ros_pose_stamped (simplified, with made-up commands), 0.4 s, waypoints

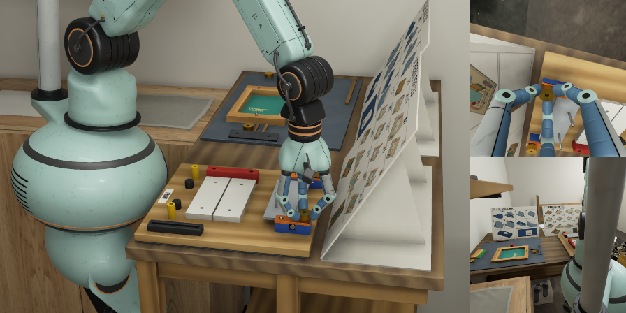R 160 -491 66, 0 0 -100, -50 87 0, 20, tips 0 -19 146, 15 8 146, -16 9 146. Base. Camera -561 -1524 766, 44 79 -42, 86 -50 -3
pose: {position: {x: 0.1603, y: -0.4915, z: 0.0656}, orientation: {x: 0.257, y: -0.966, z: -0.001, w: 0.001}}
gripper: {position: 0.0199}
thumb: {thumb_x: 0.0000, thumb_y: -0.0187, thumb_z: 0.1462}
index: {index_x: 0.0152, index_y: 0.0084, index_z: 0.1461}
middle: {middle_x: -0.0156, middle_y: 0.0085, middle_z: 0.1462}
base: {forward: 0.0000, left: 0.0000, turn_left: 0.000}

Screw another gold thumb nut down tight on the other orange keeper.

pose: {position: {x: 0.1611, y: -0.4926, z: 0.0657}, orientation: {x: 0.496, y: -0.868, z: 0.000, w: 0.001}}
gripper: {position: 0.0248}
thumb: {thumb_x: 0.0000, thumb_y: -0.0221, thumb_z: 0.1462}
index: {index_x: 0.0179, index_y: 0.0103, index_z: 0.1463}
middle: {middle_x: -0.0184, middle_y: 0.0104, middle_z: 0.1463}
base: {forward: -0.0001, left: 0.0000, turn_left: 0.000}
